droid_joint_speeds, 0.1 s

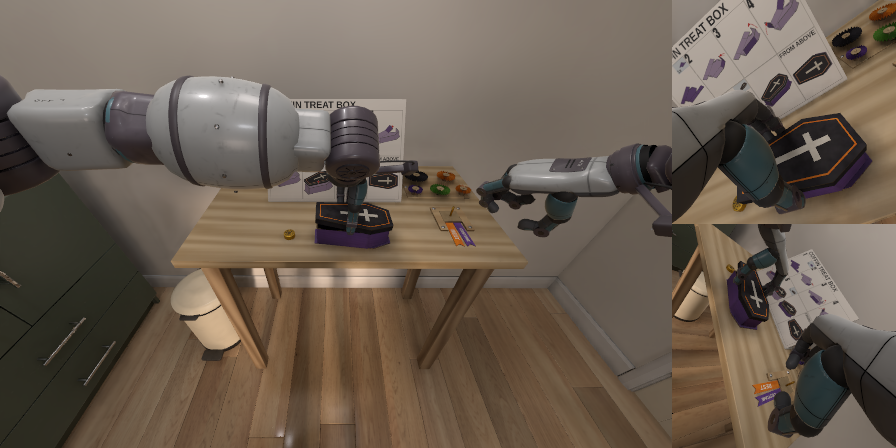R joints 73 86 -29 129 82 -51 -6, 632 -342 141, 30 -7 -95, 68 72 16, 23, tips 24 28 134, 25 88 135, 8 54 93. L joints 133 28 -98 113 56 -85 91, 731 -34 80, 2 3 -100, -100 -6 -3, 87, tips 21 -6 154, 30 -115 155, 6 -113 155. Torso joints 304. Base. Head 0 40. Camera 257 0 443, 77 0 -64, 0 -100 0

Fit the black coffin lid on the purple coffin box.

[0.00, 0.00, 0.00, 0.00, 0.00, 0.00, 0.00, 0.81, 0.000, 0.000, 0.000, 0.000, 0.000, 0.000, 0.000, 0.000, 0.000, -0.03, 0.10, 0.02, 0.08, -0.04, 0.06, 0.02, 0.39, 0.000, 0.000, 0.000, 0.000, 0.000, 0.000, 0.000, 0.000, 0.000, 0.000, 0.000, 0.000, 0.00, 0.00, 0.00]
